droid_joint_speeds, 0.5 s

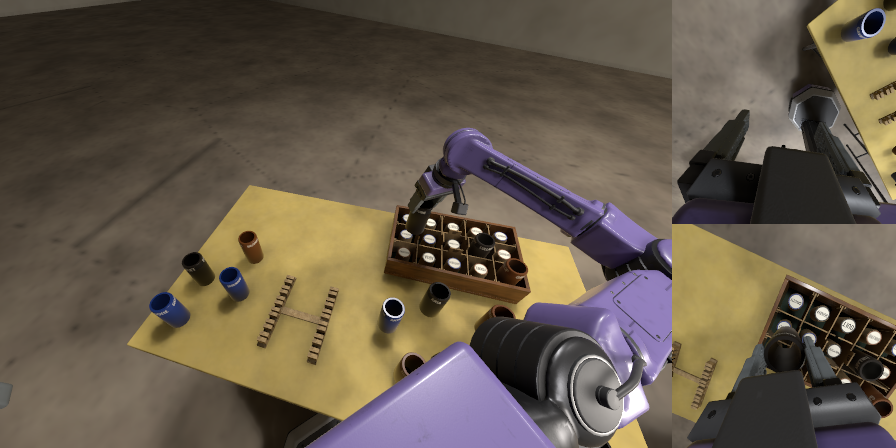R joints 123 101 63 115 -70 -98 56, 439 -485 218, 29 -4 -96, -17 -98 -1, 54. L joints 170 89 29 123 -29 -133 84, 379 376 303, 0 0 -100, 0 -100 0, 94. Torso joints 769. Base. Head -29 49. Camera 118 -38 702, 58 -32 -75, -48 -87 0

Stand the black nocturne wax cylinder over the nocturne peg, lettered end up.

[0.02, 0.40, 0.23, -0.16, 0.18, -0.28, -0.69, 0.49, 0.00, 0.00, 0.00, 0.00, 0.00, 0.00, 0.00, 0.00, 0.000, 0.000, 0.000, 0.000, 0.00, 0.00]
